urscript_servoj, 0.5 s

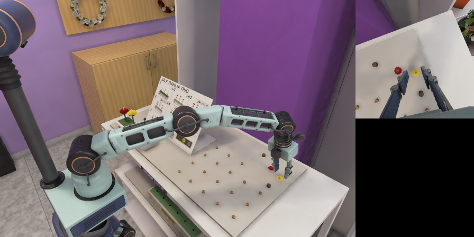R joints 30 71 -17 32 25 66 -34, 677 -406 62, 25 -3 -97, -13 -99 0, 42. Torso joints 373. Base. Camera -136 -698 819, 55 65 -53, 75 -66 -4
servoj([0.5246, 1.2409, -0.2931, 0.5623, 0.4319, 1.1451, -0.5991])
rq_move(178)
set_torso([0.373])
set_base([0.000, 0.000, 0.0000])

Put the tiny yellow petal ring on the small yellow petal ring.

servoj([0.5293, 1.2606, -0.2795, 0.5818, 0.4336, 1.1056, -0.6385])
set_base([0.000, 0.000, -0.0001])
